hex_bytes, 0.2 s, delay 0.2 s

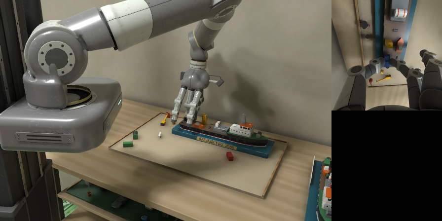R 108 489 1141, -8 99 -9, -48 -11 -87, 8, tips 0 -16 175, 30 96 176, 0 16 177, -30 95 176. Base. Camera 567, 0 39 92, 100 -1 0

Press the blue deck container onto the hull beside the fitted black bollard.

8007FA8337FA83C817FFF800800800800800800800800800800800800800800800
